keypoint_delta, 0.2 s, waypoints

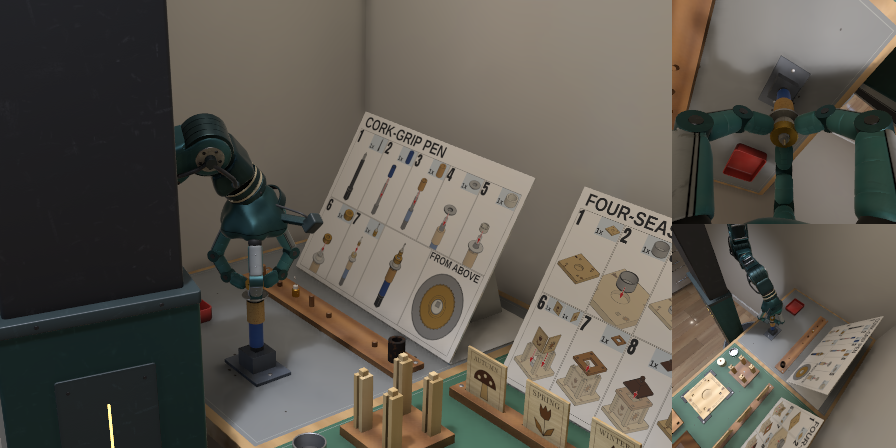R -115 657 1352, -1 100 0, -81 -1 -59, 24, tips 0 -20 136, 18 10 136, -18 10 136. Base. Camera 1584, 0 38 93, 100 0 0

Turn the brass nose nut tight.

R501500500486499518514500483t500499500i501500500m499501500 B500500500
